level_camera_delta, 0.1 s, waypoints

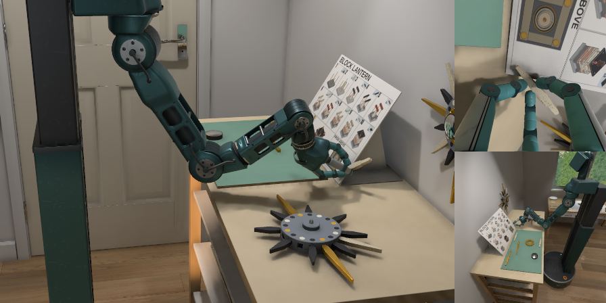R 336 686 1534, 81 53 25, 58 -79 -20, 15, tips 0 -15 152, 17 10 153, -11 6 152. Base. Camera 742, 1 39 92, 100 -2 0

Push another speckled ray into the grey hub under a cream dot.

R511500480461467490485t500501500i495497498m503499499 B500500500
